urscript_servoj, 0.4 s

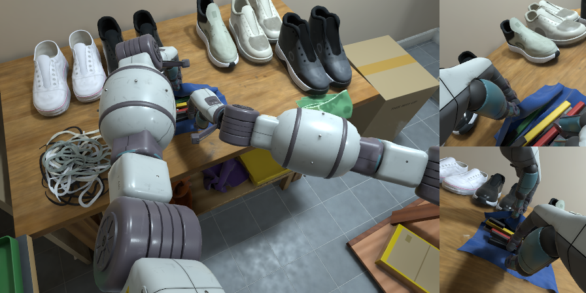R joints 56 17 -58 79 -6 -54 72, 851 29 794, 34 13 -93, 94 -11 32, 10, tips 21 43 153, 30 73 155, 6 73 154. L joints 73 8 -39 40 50 -49 -10, 975 40 837, 0 -15 -99, -91 41 -6, 0, tips 21 -52 155, 30 -68 155, 6 -62 155. Torso joints 521. Base. Camera 310 221 1495, 50 -25 -83, -43 -90 1
servoj([0.9855, 0.2915, -1.0115, 1.3793, -0.1055, -0.9493, 1.2647]) # right
rq_move(234) # right
set_thumb([0.021, 0.043, 0.153]) # right
set_index([0.030, 0.073, 0.155]) # right
set_middle([0.006, 0.073, 0.154]) # right
servoj([1.2767, 0.1332, -0.6777, 0.7010, 0.8706, -0.8533, -0.1748]) # left
rq_move(255) # left
set_thumb([0.021, -0.052, 0.155]) # left
set_index([0.030, -0.068, 0.155]) # left
set_middle([0.006, -0.062, 0.155]) # left
set_torso([0.521])
set_base([0.000, 0.000, 0.0000])

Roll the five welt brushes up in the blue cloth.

servoj([0.9915, 0.2836, -1.0261, 1.3414, -0.1131, -0.9223, 1.2841]) # right
rq_move(233) # right
set_thumb([0.021, 0.042, 0.154]) # right
set_middle([0.006, 0.073, 0.155]) # right
servoj([1.2790, 0.1312, -0.6771, 0.6948, 0.8724, -0.8516, -0.1786]) # left
set_thumb([0.023, -0.071, 0.148]) # left
set_index([0.029, -0.055, 0.150]) # left
set_middle([0.007, -0.056, 0.152]) # left
